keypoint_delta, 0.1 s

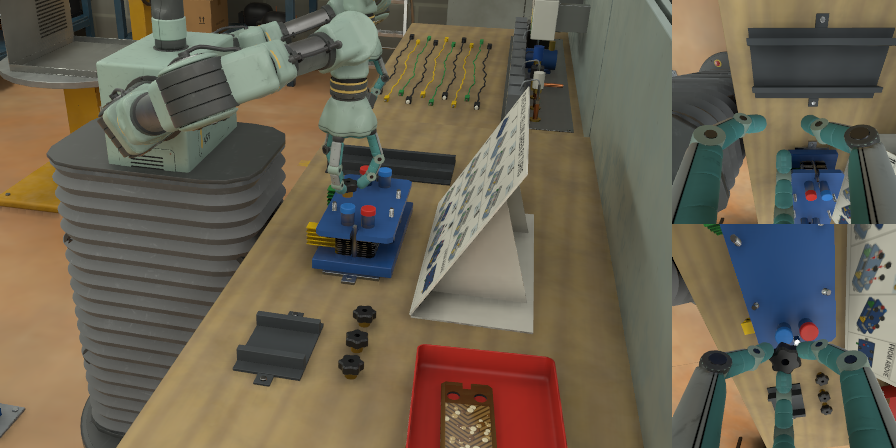R 25 532 1194, 0 100 0, 59 0 -81, 29, tips 0 -21 146, 21 12 146, -19 11 146. L 53 517 1591, 0 100 0, 96 0 29, 43, tips 0 29 147, 26 -15 146, -25 -15 146. Base. Camera 692, 1 46 89, 100 -1 0

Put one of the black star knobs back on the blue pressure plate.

R491499529495500474502501529t500512495i484491493m515491493 L500500500504500501496500499t500501500i500500500m500500500 B500500500
